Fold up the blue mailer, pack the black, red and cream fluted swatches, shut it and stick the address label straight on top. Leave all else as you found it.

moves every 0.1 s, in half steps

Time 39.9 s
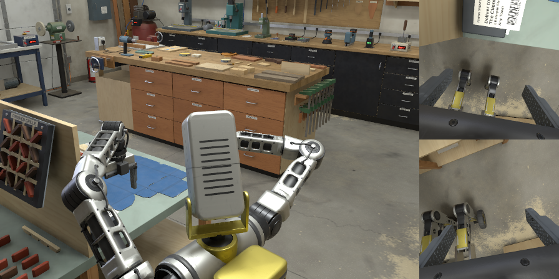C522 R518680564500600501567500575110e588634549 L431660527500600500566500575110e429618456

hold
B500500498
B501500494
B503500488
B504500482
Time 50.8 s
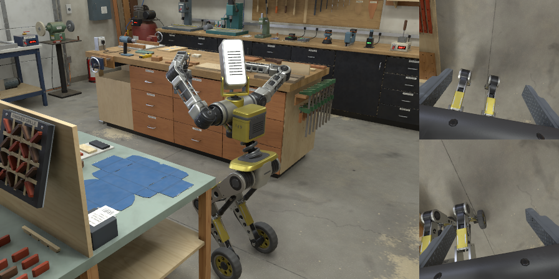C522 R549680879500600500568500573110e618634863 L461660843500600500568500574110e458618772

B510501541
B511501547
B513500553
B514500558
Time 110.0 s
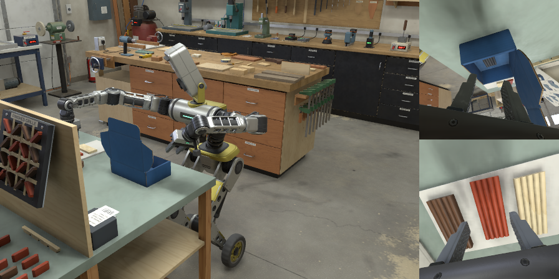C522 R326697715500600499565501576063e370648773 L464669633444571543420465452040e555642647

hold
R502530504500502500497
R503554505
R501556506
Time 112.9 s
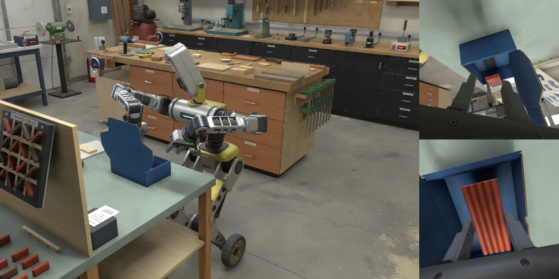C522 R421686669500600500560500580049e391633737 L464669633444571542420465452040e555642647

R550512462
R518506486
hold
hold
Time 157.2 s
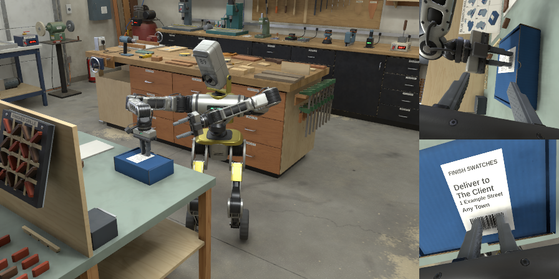C522 R428693679499600498422500562023e405650747 L463668692411521461519598508060e579632716

hold
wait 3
L498502496
L495502496
hold
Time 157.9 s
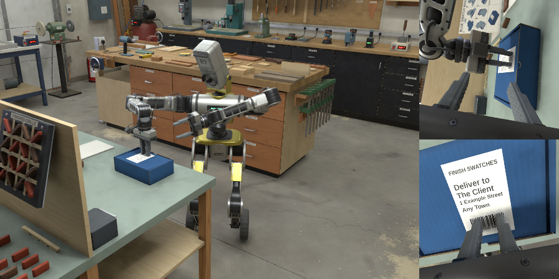C522 R428693679499600498422500562023e405650747 L463668692411521460519598508060e579632716

hold
hold
R499476498
R496434500504500498507e513468495
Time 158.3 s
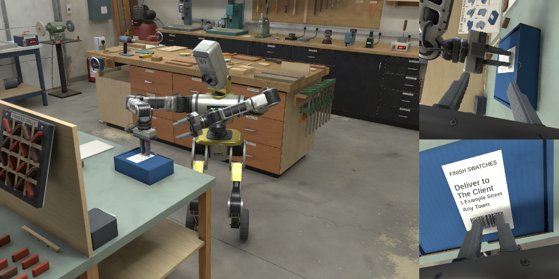C522 R428690678500600500422500562027e405649746 L462669692411521461519598509060e579632716

R477404512e506458508
R452412530500500500514e491468525
R424440544e472484542
R406462554500500500513
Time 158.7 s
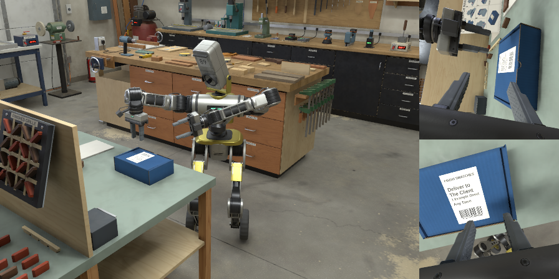C522 R416674686500600500422500562057e404643751 L462668692411521461519598509060e579632716

R396472559
R396474559500500500513e469496557
R397474558e475492556
R405476556
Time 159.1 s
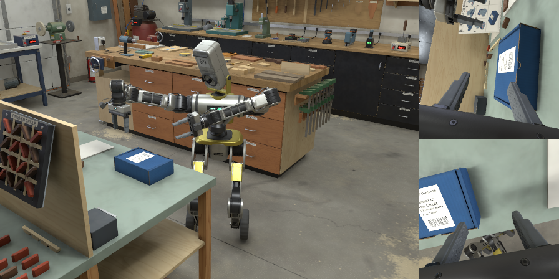C522 R394668698500600499422501562070e397642763 L462668692411521461519598509060e579632716

R440486536
R477496512
hold
hold
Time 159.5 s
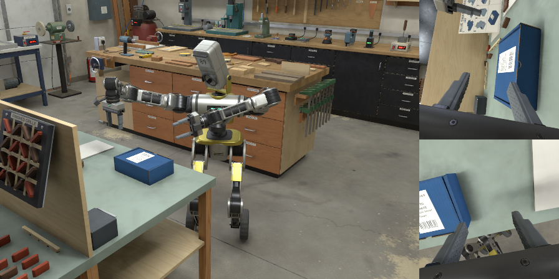C522 R389667701500600500422500562070e395643767 L462668692411521460519598509060e579632716

hold
hold
hold
hold
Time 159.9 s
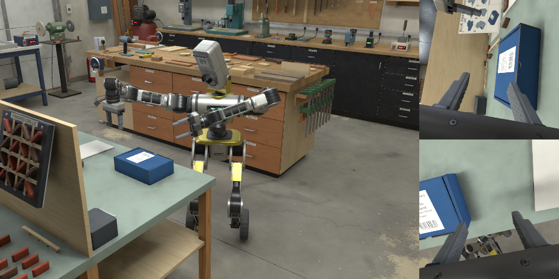C522 R389667701500600500422500562070e395643767 L462668692411521461519598509060e579632716

hold
hold
hold
hold
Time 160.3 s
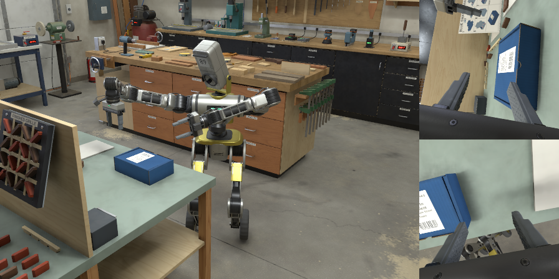C522 R389667701500600500422500562070e395643767 L462668692411521461519598509060e579632716

done
